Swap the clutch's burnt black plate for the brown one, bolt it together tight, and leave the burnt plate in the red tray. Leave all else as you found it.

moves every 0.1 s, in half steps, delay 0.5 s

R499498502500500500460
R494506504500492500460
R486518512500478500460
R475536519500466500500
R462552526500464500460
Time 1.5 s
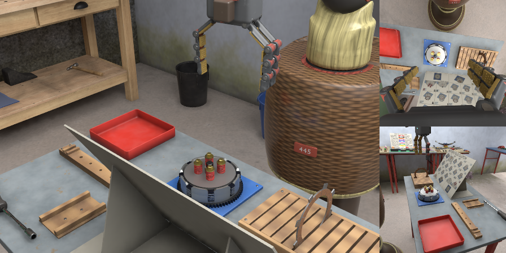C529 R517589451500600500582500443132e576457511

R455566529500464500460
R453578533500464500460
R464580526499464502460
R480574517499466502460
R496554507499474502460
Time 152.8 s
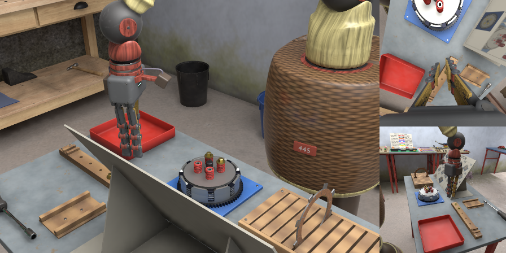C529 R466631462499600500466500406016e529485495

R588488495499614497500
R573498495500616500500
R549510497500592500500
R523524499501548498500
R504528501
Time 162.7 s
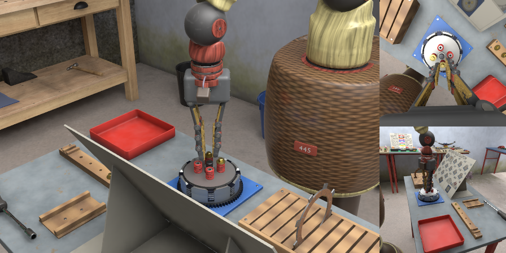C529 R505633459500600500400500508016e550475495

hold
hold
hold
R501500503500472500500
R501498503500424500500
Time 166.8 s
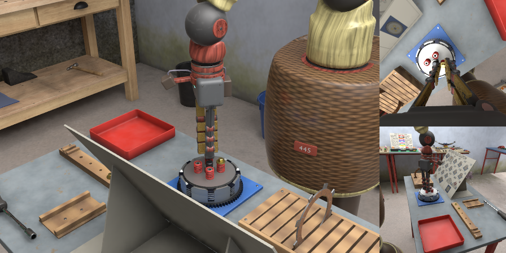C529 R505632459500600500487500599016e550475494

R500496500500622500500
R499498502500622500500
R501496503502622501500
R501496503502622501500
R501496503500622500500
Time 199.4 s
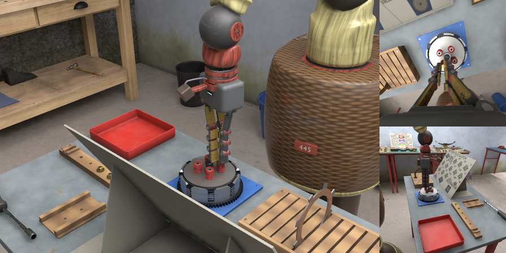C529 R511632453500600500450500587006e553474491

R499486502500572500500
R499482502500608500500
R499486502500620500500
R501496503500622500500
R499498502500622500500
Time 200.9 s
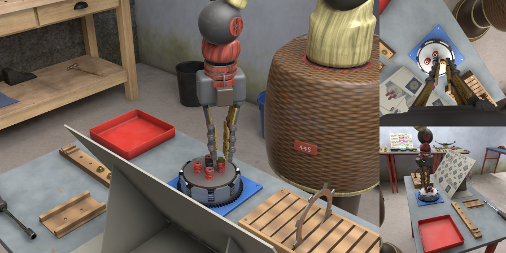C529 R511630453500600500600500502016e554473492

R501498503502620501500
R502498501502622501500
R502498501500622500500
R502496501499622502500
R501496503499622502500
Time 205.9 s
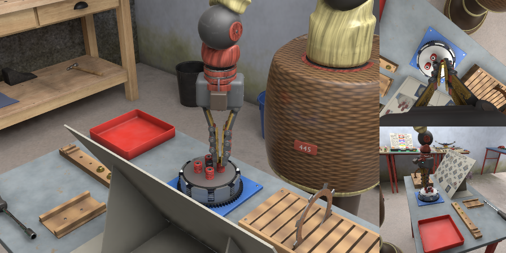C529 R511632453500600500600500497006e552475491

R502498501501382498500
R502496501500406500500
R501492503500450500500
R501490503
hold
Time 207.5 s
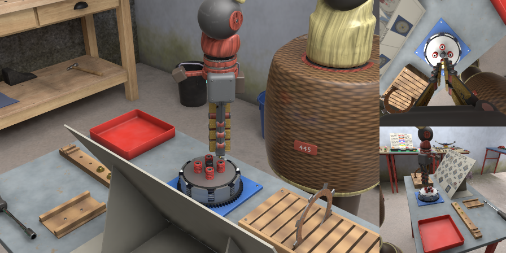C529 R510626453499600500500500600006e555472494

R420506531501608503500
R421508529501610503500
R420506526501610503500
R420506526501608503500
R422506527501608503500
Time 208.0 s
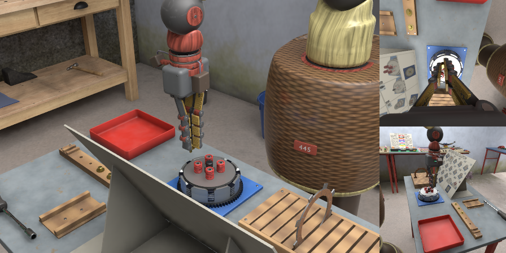C529 R492626458501600500571500571006e547474496

R424508528502610501500
R424506528502610501500
R422506527501608503500
R422506527501608503500
R424506526501610503500
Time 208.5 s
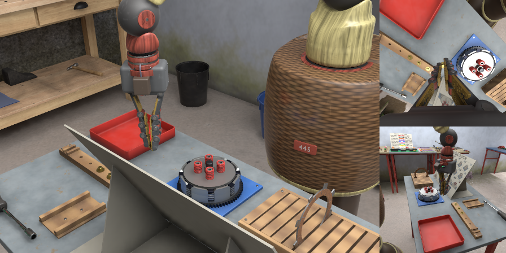C529 R471629465500600500598500481006e534480497

R425506524501610503500
R433508524501608503500
R441508521501608503500
R460516514501610503500
R476524509501602503500
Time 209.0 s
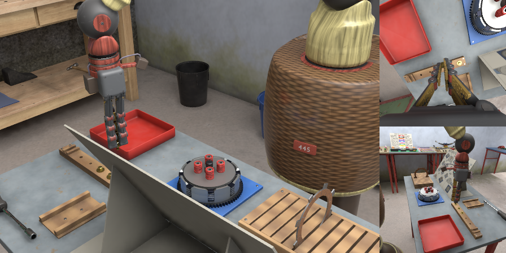C529 R450632472501600500538500408006e521488500

R490530505499566502500
R497532501499526502500
R502528501
R504522499
R502512501
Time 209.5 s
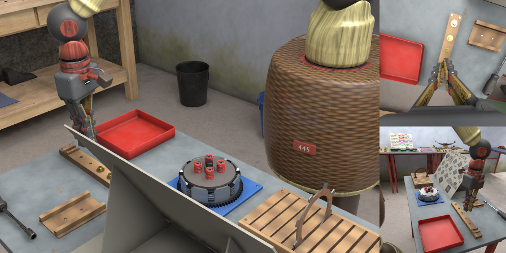C529 R434636477501600501445501417006e511497502

R504508501
hold
hold
R504498501
R506496502
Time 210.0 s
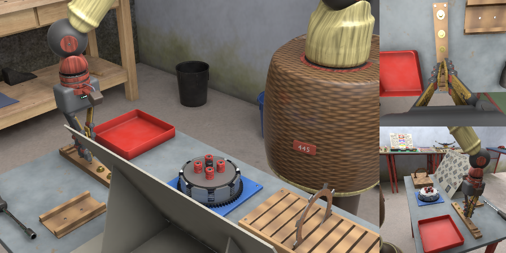C529 R433644478500600500429500429006e508503501

R503496503
R499496502
R498498499
R499498497
R499498496
R501498496
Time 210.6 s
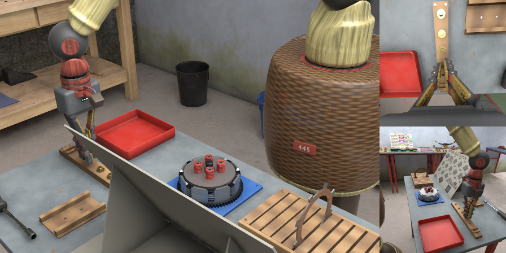C529 R433645478500600500429500429006e507504501

R505498497
hold
R504502499
R502504501
R502506501
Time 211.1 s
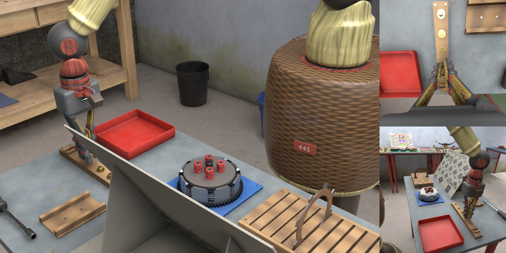C529 R433645478501600501429501429006e507504501

hold
R502506501
hold
hold
R502502501
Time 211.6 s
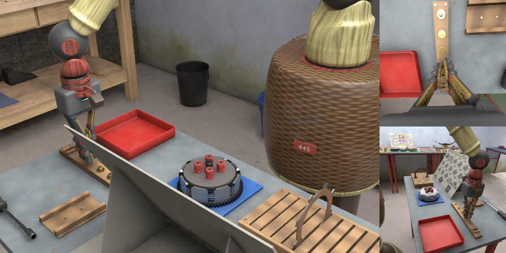C529 R433645478500600500429500429006e507504501

R504500501
hold
R505498504
R503498503
R499498502
R497496501
R498494499
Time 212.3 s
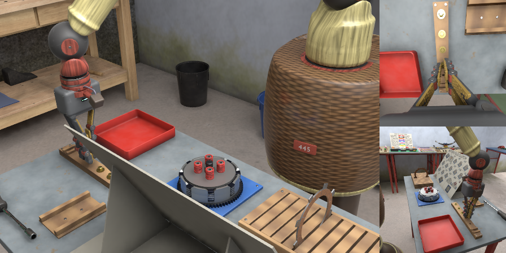C529 R433645478500600500429500429006e507504501

R499494497
R499494496
R501494496
R503494497
R505494497
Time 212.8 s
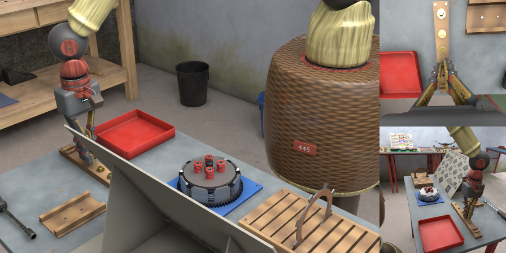C529 R433645478501600500429501429006e507504501

R504494499
R502496501
R499496502
hold
hold
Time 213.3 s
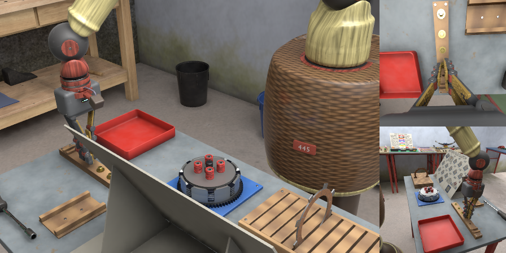C529 R433645477500600501429501429006e507504501

hold
R502500501
R500506500
R501508498
R501508498
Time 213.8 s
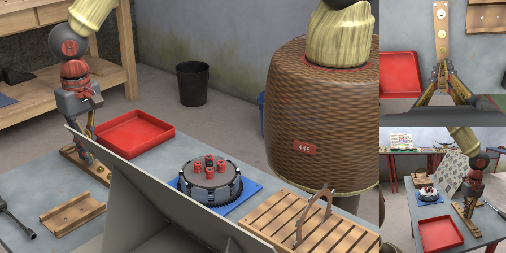C529 R433645478500600500429501429006e507504501

hold
R501500498
hold
hold
R501496498499500502516
hold
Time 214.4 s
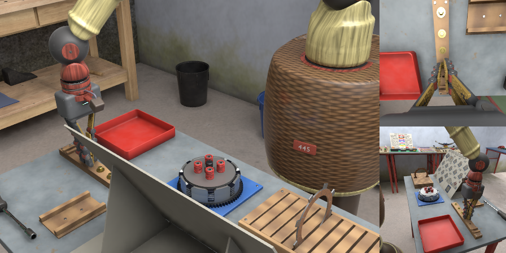C529 R433647478500600501429501429006e506505501

hold
hold
hold
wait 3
R504486501
R504466501
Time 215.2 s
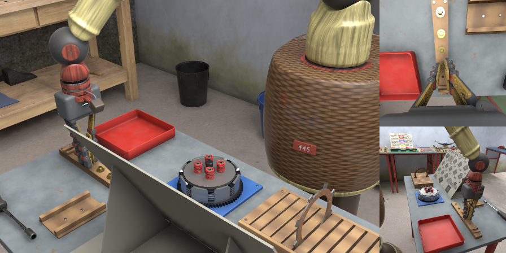C529 R433647477500600501429500429014e506506501

R509440499
R523420495
R549426485
R581454472
R605482463
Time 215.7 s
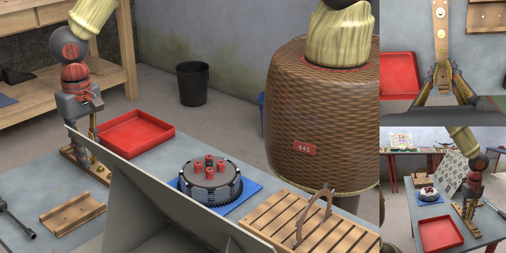C529 R433646477500600500429500429022e506505501

R610492458
R608490460
R609490462
R609490462
R610490460
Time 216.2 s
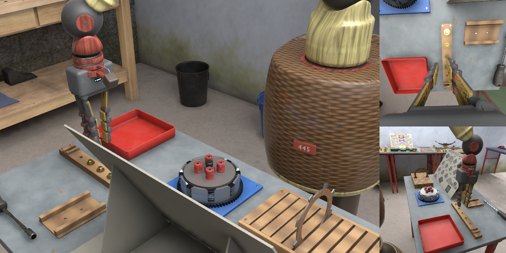C529 R445632473499600500429500429022e517492501

R610490460
R607488461
R598494465
R579502471
R552514481
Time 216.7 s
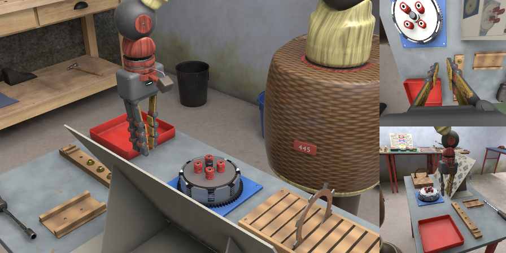C529 R473630463499600500429500429022e533482496

R523524493
R504526499
R497520501
R499510502
R503502503
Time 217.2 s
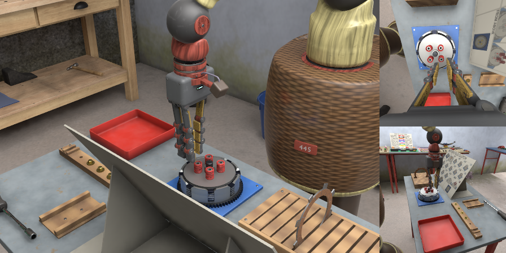C529 R497630454499600501429500429022e546476493

R504498501
hold
hold
R499498502500500500490
hold
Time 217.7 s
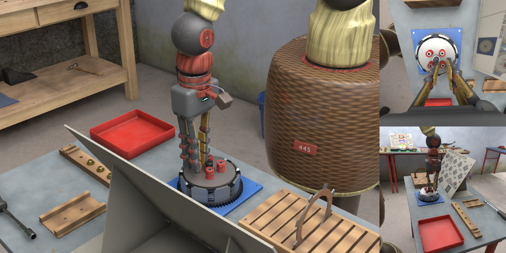C529 R499635453500600500429500429022e545479490

hold
R502496501
hold
hold
R502488501
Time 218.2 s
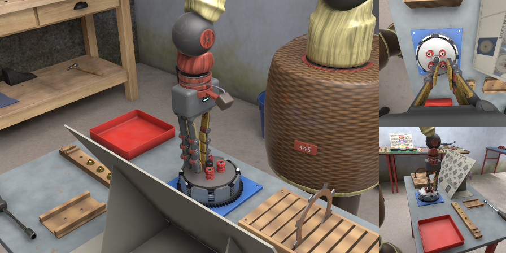C529 R499635453500600500429500429022e545479490

R502474501
R502460501
R502452501
R508458484
R522472452
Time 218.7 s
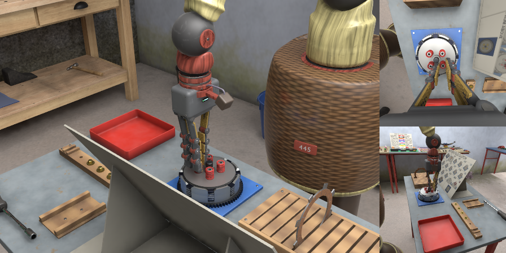C529 R499635453500600500429500429017e545479490

R533488425
R541494408
R542498404
R543498409
R535512425
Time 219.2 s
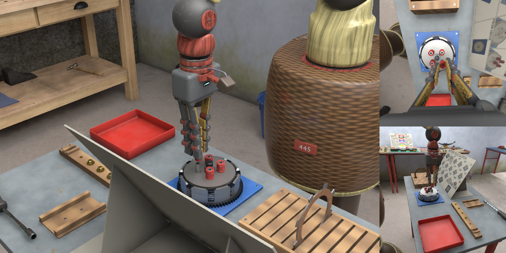C529 R500626451500600500429500429017e549474493

R523532451
R510552476
R502560494
R501562503
R501558504
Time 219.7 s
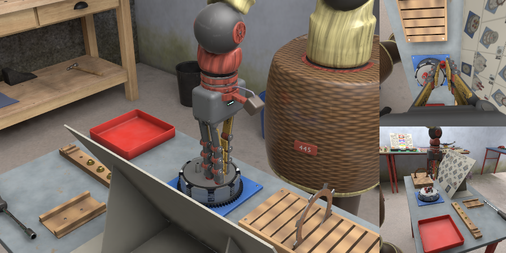C529 R510626427499600501429500429017e554477482

R499546502
R499532502
R501520503
R501514504
R501506504
